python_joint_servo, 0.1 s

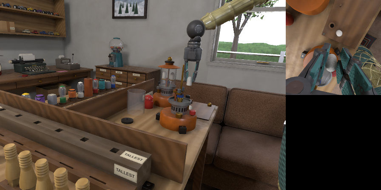R joints 154 27 30 116 -42 -59 112, 626 -160 202, 0 0 -100, -93 -38 0, 24. Torso joints 507. Camera 170 702 358, 64 -72 -27, -73 -68 5
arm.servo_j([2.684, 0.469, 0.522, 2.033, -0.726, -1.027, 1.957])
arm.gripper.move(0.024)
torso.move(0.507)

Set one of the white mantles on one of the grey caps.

arm.servo_j([2.688, 0.408, 0.598, 2.012, -0.660, -1.047, 1.999])
arm.gripper.move(0.021)
